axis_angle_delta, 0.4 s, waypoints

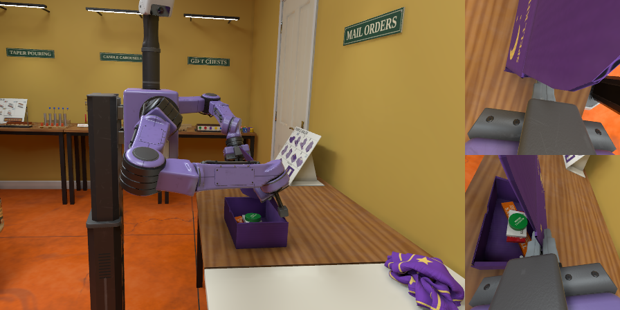R 406 -293 971, 31 81 -50, 86 -2 51, 7. L 380 -55 960, 11 -44 -89, -99 3 -13, 0. Base. Camera 3 -1314 1306, 25 95 -19, 97 -25 4

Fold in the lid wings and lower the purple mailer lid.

right position: -1.5 0.1 -1.3; rotation: 0.02 -1.00 0.01 11.6; gripper: 0.0
left position: -1.2 -0.1 -2.1; rotation: -0.07 -1.00 0.00 3.0; gripper: 0.0
base: -0.1 0.0 0.0
